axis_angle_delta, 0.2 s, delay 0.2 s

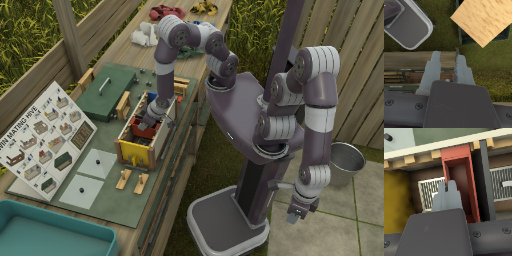R 416 -211 154, 38 -33 -86, -65 -76 0, 2. L 138 439 269, -1 1 -100, 78 63 0, 24. Base. Camera 639 719 1151, -31 -61 -73, -91 42 3

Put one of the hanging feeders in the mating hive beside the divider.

right position: 0.0 0.1 -0.2; rotation: 0.85 0.51 0.14 0.7; gripper: 0.0
left position: 0.1 -0.1 0.0; rotation: 0.98 0.22 -0.03 0.1
base: 0.0 0.0 0.0
